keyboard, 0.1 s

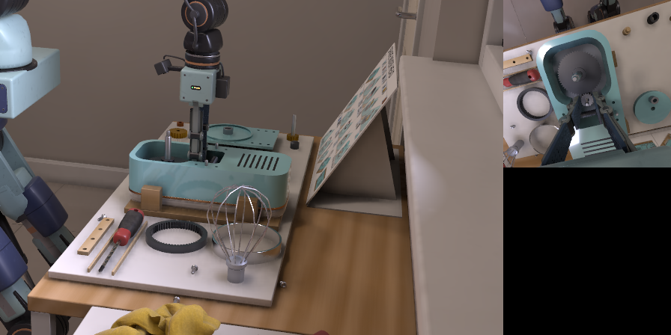R -70 538 1448, -1 100 0, 15 0 99, 26. Base. Camera 1366, 2 35 93, 100 -6 0

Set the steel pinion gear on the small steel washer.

> z15
